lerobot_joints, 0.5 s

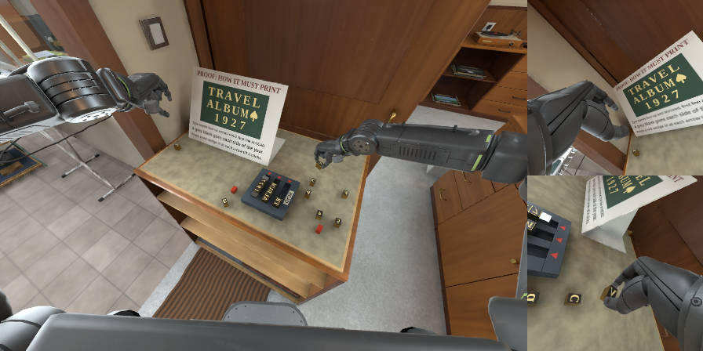R joints 101 48 -117 97 80 -34 24, 581 -180 86, 1 0 -100, 84 54 1, 8, tips 12 25 104, 13 54 105, 6 37 55, -8 33 49, -18 34 44. L joints 128 72 -113 127 49 -58 69, 541 267 315, 47 -1 -88, -88 0 -47, 20, tips 12 -17 105, 12 -61 106, 5 -37 62, -8 -34 55, -18 -33 50. Torso joints 733. Base. Camera 131 4 539, 65 3 -76, 5 -100 0
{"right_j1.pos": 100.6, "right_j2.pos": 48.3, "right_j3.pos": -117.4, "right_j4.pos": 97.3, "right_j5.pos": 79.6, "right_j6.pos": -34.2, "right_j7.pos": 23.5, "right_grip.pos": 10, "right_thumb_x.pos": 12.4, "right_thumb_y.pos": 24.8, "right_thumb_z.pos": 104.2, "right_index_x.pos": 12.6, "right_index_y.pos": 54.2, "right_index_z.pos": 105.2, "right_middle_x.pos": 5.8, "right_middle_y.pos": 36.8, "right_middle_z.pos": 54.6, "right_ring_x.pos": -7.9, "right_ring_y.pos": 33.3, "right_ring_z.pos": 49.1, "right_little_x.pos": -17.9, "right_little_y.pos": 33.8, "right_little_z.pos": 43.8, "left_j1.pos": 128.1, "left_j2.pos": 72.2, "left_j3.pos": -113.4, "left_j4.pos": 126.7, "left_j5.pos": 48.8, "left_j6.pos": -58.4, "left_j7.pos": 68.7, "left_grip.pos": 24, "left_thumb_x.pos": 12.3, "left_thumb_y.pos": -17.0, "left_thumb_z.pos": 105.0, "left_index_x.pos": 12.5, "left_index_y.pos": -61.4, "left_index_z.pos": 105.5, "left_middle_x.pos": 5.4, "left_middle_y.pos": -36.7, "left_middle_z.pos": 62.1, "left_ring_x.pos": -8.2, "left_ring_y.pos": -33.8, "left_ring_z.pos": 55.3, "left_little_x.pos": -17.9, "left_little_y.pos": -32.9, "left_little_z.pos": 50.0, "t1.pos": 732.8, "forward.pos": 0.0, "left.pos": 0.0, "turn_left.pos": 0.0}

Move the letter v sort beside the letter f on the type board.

{"right_j1.pos": 101.9, "right_j2.pos": 61.9, "right_j3.pos": -121.7, "right_j4.pos": 116.9, "right_j5.pos": 63.3, "right_j6.pos": -35.4, "right_j7.pos": 35.5, "right_grip.pos": 0, "right_thumb_x.pos": 13.6, "right_thumb_y.pos": 39.4, "right_thumb_z.pos": 100.2, "right_index_x.pos": 14.8, "right_index_y.pos": 40.1, "right_index_z.pos": 100.9, "right_middle_x.pos": 5.8, "right_middle_y.pos": 37.8, "right_middle_z.pos": 52.9, "right_ring_x.pos": -8.9, "right_ring_y.pos": 35.2, "right_ring_z.pos": 47.6, "right_little_x.pos": -17.8, "right_little_y.pos": 34.8, "right_little_z.pos": 43.0, "left_j1.pos": 128.1, "left_j2.pos": 72.0, "left_j3.pos": -113.4, "left_j4.pos": 126.4, "left_j5.pos": 49.0, "left_j6.pos": -58.3, "left_j7.pos": 68.6, "left_grip.pos": 24, "left_thumb_x.pos": 12.4, "left_thumb_y.pos": -17.1, "left_thumb_z.pos": 105.0, "left_index_x.pos": 12.4, "left_index_y.pos": -61.3, "left_index_z.pos": 105.5, "left_middle_x.pos": 5.4, "left_middle_y.pos": -36.8, "left_middle_z.pos": 62.3, "left_ring_x.pos": -8.3, "left_ring_y.pos": -33.9, "left_ring_z.pos": 54.7, "left_little_x.pos": -17.8, "left_little_y.pos": -33.1, "left_little_z.pos": 50.1, "t1.pos": 731.8, "forward.pos": 0.0, "left.pos": -0.1, "turn_left.pos": 0.0}
